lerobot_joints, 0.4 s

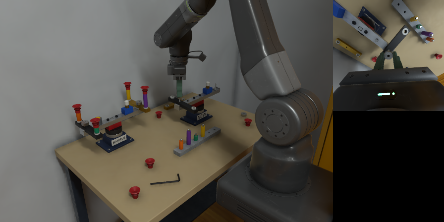R joints 6 38 88 0 53 -51, 539 -121 958, 0 -1 -100, -70 72 -1, 24. Torso joints 487. Base. Camera -165 622 1380, 65 -62 -44, -70 -72 -2
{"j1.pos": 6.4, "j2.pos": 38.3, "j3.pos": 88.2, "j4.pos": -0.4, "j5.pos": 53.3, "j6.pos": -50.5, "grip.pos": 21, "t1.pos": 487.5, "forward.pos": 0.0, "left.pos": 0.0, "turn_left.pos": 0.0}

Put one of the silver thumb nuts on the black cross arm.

{"j1.pos": 6.5, "j2.pos": 38.8, "j3.pos": 88.1, "j4.pos": -0.1, "j5.pos": 53.1, "j6.pos": -50.9, "grip.pos": 0, "t1.pos": 487.5, "forward.pos": -0.2, "left.pos": 0.0, "turn_left.pos": 0.0}
